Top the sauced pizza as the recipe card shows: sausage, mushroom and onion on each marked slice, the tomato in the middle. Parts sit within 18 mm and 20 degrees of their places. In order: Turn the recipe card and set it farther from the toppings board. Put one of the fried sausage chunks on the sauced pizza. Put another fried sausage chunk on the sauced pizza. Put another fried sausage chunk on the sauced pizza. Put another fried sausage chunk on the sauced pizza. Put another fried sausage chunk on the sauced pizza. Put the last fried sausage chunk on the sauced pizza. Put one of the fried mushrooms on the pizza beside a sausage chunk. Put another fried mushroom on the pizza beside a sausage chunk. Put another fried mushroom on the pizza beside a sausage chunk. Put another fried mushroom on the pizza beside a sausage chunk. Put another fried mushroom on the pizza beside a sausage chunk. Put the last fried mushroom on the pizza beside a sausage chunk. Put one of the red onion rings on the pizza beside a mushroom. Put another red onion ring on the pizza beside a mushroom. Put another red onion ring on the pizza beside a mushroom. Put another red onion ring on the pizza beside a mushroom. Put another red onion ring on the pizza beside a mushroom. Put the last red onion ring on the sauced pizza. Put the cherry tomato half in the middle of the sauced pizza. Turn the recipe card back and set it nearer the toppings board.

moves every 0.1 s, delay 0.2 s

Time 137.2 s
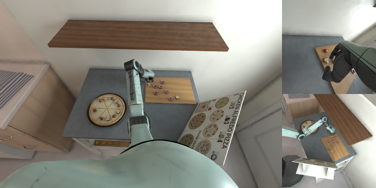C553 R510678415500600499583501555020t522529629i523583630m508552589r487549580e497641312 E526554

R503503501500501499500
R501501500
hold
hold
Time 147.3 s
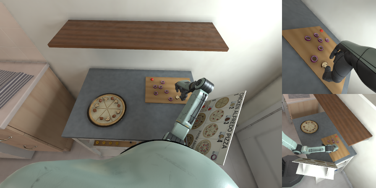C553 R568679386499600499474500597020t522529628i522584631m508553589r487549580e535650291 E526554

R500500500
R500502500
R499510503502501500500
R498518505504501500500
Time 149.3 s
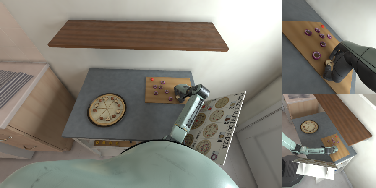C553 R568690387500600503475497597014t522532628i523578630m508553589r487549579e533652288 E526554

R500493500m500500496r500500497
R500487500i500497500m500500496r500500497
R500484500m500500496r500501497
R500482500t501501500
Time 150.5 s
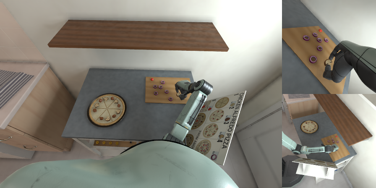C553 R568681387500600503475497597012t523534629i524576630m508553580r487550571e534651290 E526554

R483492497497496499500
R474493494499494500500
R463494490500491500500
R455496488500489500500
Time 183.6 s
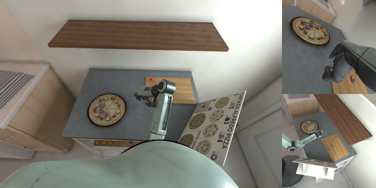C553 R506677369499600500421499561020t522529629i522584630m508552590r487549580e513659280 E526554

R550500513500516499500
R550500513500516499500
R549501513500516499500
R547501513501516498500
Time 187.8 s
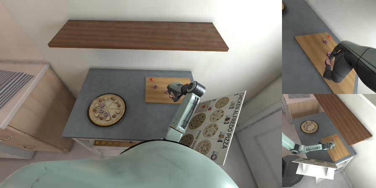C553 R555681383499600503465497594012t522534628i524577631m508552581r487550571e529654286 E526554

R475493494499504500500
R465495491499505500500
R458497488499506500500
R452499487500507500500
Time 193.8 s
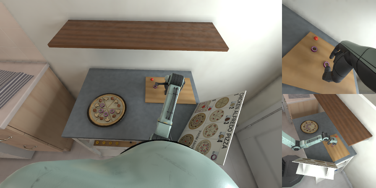C553 R547678397500600499517501599020t522529629i523584630m508552589r487549579e521653292 E526554

hold
R500500500500500500500
hold
R499501500
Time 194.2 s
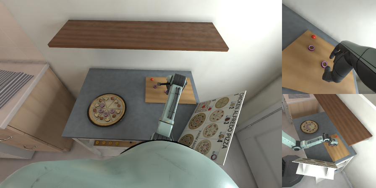C553 R550680398500600500517500599020t522529629i523584630m508552589r487549579e522653292 E526554

R499509502502500500500
R500517504504500499500
R501520503
R500519501
R500514501
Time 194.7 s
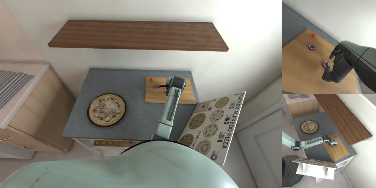C553 R550685400501600503517497599020t522529629i523584630m508552589r487549579e521654291 E526554

R500508501
R500503500
hold
Rt500502500i500499500
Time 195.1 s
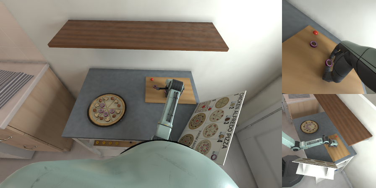C553 R550690400501600503517497599020t522529629i523584630m508552589r487549579e520654289 E526554

Rt500505500i501495500
hold
Ri501495500
Ri500495500
Rt500498500i500499500
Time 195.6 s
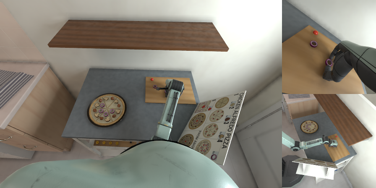C553 R550690400501600503517497599015t522532628i523580630m508552589r487549579e520654289 E526554

Rt500500499i500499499m500500497r500500497
R500498500m500500496
R500493500t500503499i500497499r500500496
R500487500m500500496r500500497
R500483500t500502500m500500496r500500497
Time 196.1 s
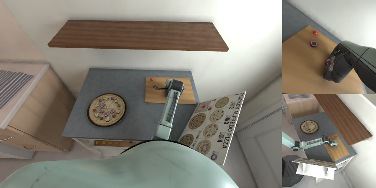C553 R550690400501600503517497599014t522532628i523578630m508552587r487549577e520654289 E526554

R500482500t500502500m500500496r500501497
R500484500i500497499m500501497
R500491500r500501498
hold
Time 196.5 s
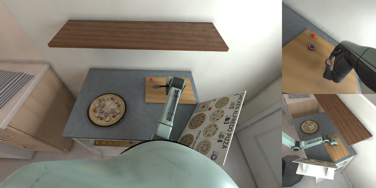C553 R550683400501600504517496599012t522534628i523578630m508552582r487549573e521654291 E526554

hold
hold
R497496500498499501500
R494493499496498501500
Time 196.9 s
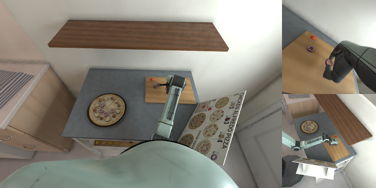C553 R550681400501600503517497599013t522534629i523577630m508553580r487550571e521653291 E526554

R486492496497496500500
R477493492499494500500
R467495489500492500500
R459496487500489500500
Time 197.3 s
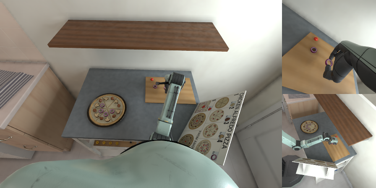C554 R545678398500600500512500599013t522534629i523577630m508553580r487550571e521652293 E526554

R454499485500488501500
R452500485500487501500
R451500484499487501500
R451500484499487500500
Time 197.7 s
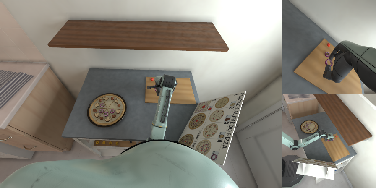C553 R527677393500600501496500600013t522534629i523577630m508553580r487550571e515656288 E526554

R451500485500486500500
R451500484499486501500
R451500484499487501500
R451500484500487501500
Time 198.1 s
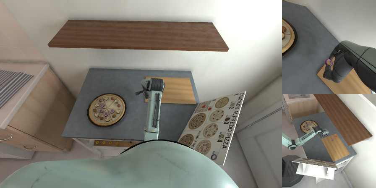C553 R505677386501600500475500597013t522534629i523577630m508553580r487550571e509659282 E526554

R450500484500487501500
R450500484499487501500
R451501485499486501500
R452501485500486501500
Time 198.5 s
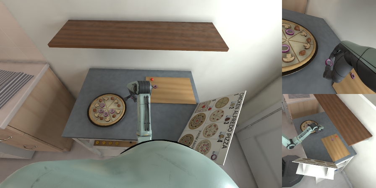C553 R483677378501600500457500590013t522534629i523577630m508553580r487550571e504660278 E526554

R453502485500487501500
R456504486500489501500
R463510488500490501500
R471515491500492501500
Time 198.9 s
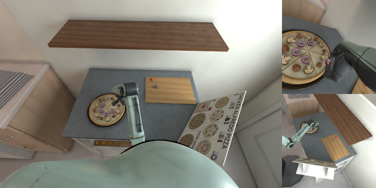C553 R462677372501600500439500579013t522534629i523577630m508553580r487550571e500660276 E526554

R484518495499496501500
R495519498
R500516500
R501510500i500498500
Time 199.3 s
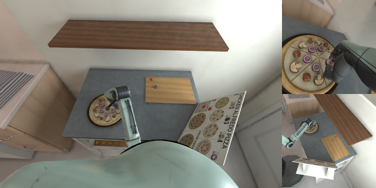C553 R451684368501600499432501573013t522534629i523577630m508553580r487550571e497661274 E526554

R501505500t500501500i500499500
Rt500499500i500500499
R500501500i500501499
Rt500499500
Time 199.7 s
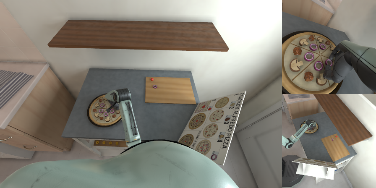C553 R451688368500600499432500574013t522534629i523578631m508553580r487550571e498661273 E526554

Rt500498500i500501500
Rt500497500i500502500
R500499500
R500495500t500499500i499502500m500500503r500499503
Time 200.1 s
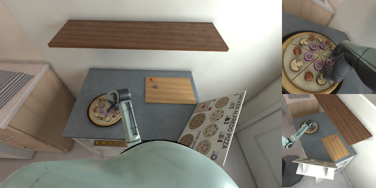C553 R451688368500600499432500574016t522532629i523579630m508553580r487550571e498661272 E526554

R501490500m500499506r500499505
R503483502m500500506r500499506
R507477504500502500500t500499500i500502501m500500505r500499505
R519479511500506500500m500500504
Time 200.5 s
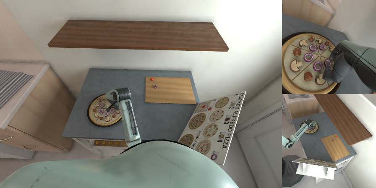C553 R451685368500600500432500574018t522530629i523581630m508553585r487549575e498661273 E526554

R533485518500509500500i500502500r500500502
R542491523500512500500
R545496525500513500500
R546499526500513499500
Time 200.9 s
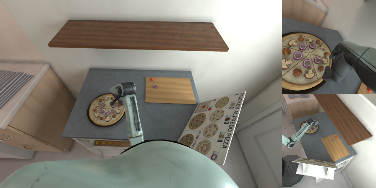C553 R462677374499600500440500580020t522529629i523584630m508553589r487548579e499660278 E526554

R546500526500514499500
R546500525500514499500
R546500525500514499500
R546500526501513499500
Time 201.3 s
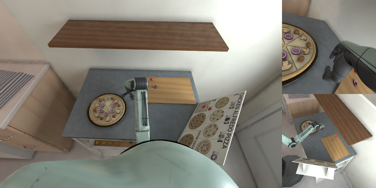C553 R482677385499600499458500591020t522529629i523584630m508553589r487548579e503658283 E526554

R546500526501513499500
R546500525500514499500
R545500525501514500500
R543501524501513499500
